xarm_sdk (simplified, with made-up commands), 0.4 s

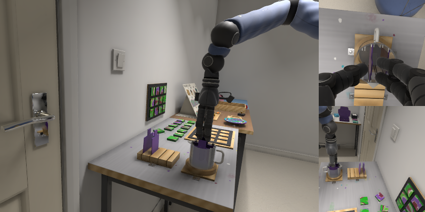R 594 -60 139, -3 4 -100, -44 90 5, 13, tips 0 -19 176, 15 17 178, -15 17 178. Camera 213 521 359, 73 -66 -18, -66 -75 6
arm.set_servo_cartesian([593.6, -59.7, 138.6, 177.2, -0.3, -153.7])
arm.set_gripper_position(75)
arm.move_thumb(0.0, -18.7, 176.2)
arm.move_index(15.2, 17.1, 177.7)
arm.move_middle(-15.2, 17.3, 177.9)

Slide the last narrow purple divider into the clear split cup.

arm.set_servo_cartesian([617.0, -47.6, 161.7, 177.3, 0.1, -145.1])
arm.move_thumb(0.0, -18.9, 176.1)
arm.move_index(15.2, 16.9, 177.7)
arm.move_middle(-15.2, 17.5, 177.9)
